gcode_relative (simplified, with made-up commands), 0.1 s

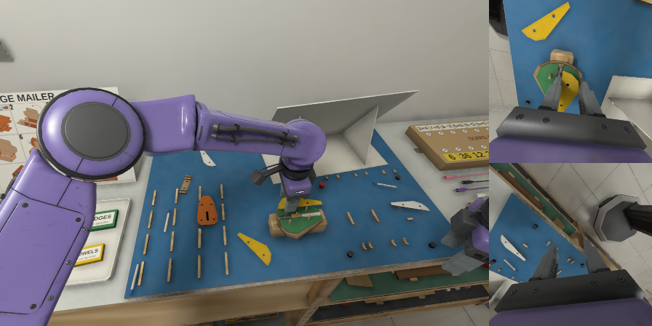R 359 -400 146, 0 0 -100, -91 42 0, 49. L 495 -84 111, 5 -2 -100, 98 19 4, 35. Base. Camera 130 5 622, 69 4 -72, 6 -100 0

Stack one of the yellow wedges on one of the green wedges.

T2 G91 G1 X0.0 Y-0.1 Z-5.2 A0.0 B-0.5 C-0.5 S26.1
